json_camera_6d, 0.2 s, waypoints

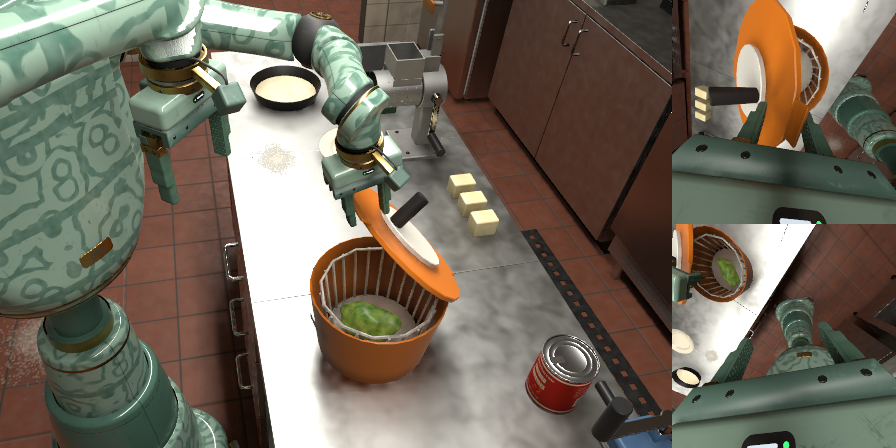R -169 -67 713, 0 72 70, -47 61 -63, 92. L 51 -20 942, 12 66 74, -92 35 -17, 47. Camera 1905, 5 -72 -69
{"right": {"position": [-0.169, -0.067, 0.713], "rotation": [0.883, 0.330, -0.333, -0.469, 0.615, -0.634], "gripper": 0.092}, "left": {"position": [0.051, -0.020, 0.942], "rotation": [0.372, 0.661, -0.652, -0.921, 0.352, -0.168], "gripper": 0.047}}

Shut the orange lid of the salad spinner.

{"right": {"position": [-0.183, -0.019, 0.721], "rotation": [0.928, 0.217, -0.302, -0.367, 0.664, -0.651], "gripper": 0.092}, "left": {"position": [0.021, 0.015, 0.961], "rotation": [0.372, 0.661, -0.651, -0.917, 0.372, -0.146], "gripper": 0.055}}
